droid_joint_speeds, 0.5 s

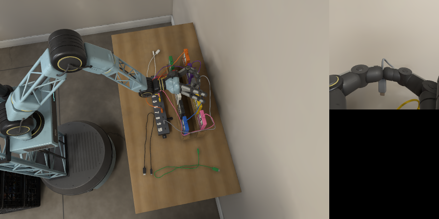R joints -9 43 -5 111 9 -68 88, 947 44 339, 100 -5 7, -5 -100 1, 0, tips 0 -14 158, 30 107 171, 0 7 160, -30 115 165. Torso joints 514. Base. Camera 659 -485 1420, 7 34 -94, 98 -20 0

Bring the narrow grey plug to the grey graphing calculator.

[-0.04, 0.17, 0.05, -0.03, 0.07, -0.15, -0.03, 1.00, 0.000, 0.000, 0.000, 0.000, 0.000, 0.000, 0.000, 0.000, 0.000, 0.000, 0.000, 0.000, 0.000, 0.000, 0.000, 0.000]
